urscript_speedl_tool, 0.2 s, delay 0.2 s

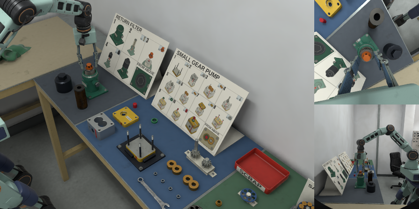R -324 919 1386, -1 100 1, -96 -1 -29, 52. Base. Camera 1080, 0 65 76, 100 0 0

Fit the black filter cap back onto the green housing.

speedl(in_tool([-0.028, 0.073, -0.081, 0.00, 0.00, -0.37]), a=5)
rq_move(86)
set_base([0.000, 0.000, 0.00])
